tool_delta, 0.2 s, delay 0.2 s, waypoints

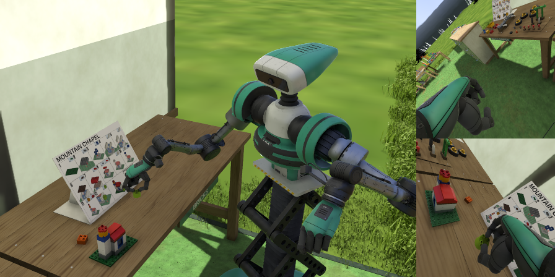R -258 888 1355, 0 100 0, -98 0 -18, 8, tips 18 31 107, 18 62 109, 7 46 62, -10 43 56, -22 42 51. L 283 705 824, 0 100 0, 67 0 74, 12, tips 17 -27 107, 17 -66 108, 6 -43 74, -10 -40 66, -22 -39 60. Base. Camera 1798, 1 43 90, 100 -3 0

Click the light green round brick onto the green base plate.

R612519535499499552492t500509496i501492496m500500500r500500501l501500501 L500501499500500500501t500500500i500501499m500500499r500500500l500500499 B500500500
